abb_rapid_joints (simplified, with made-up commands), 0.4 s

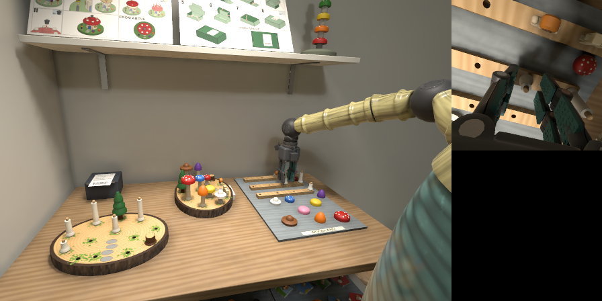R joints 114 43 43 72 -62 -69 26, 888 -458 57, 0 0 -100, -16 -99 0, 36. Torso joints 598. Base. Camera 99 239 480, 86 -42 -29, -42 -90 4
MoveAbsJ [114.2,42.8,43.1,72.1,-62.4,-69.0,26.0], v10, fine, tool0;
g_MoveTo 36.2;
Set_torso [598.1];
Set_base [0.0,0.0,0.0];

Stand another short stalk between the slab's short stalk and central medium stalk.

MoveAbsJ [114.2,42.8,43.1,72.0,-62.4,-69.1,26.0], v10, fine, tool0;
g_MoveTo 0.2;
Set_base [-0.1,0.0,0.0];
